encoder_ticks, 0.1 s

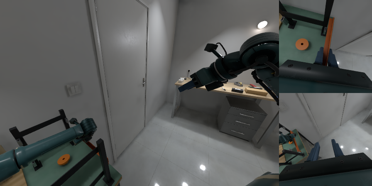R joints 67 79 -18 127 -91 91 31, 406 -326 449, 75 14 -65, 21 -98 2, 40. L joints 73 22 -87 78 -144 88 97, 619 173 108, 50 39 -77, 61 -79 0, 15. Torso joints 473. Base. Head -18 23. Camera 118 -29 578, 88 -29 -38, -31 -95 0
2814,2952,1843,3494,1008,3084,2406,40,2882,2302,1064,2938,409,3049,3147,15,473,0,0,2048,1841,2305

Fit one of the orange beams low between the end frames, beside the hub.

2813,2953,1843,3494,1009,3083,2406,40,2877,2332,1064,2976,409,3054,3153,0,473,0,0,2048,1841,2305
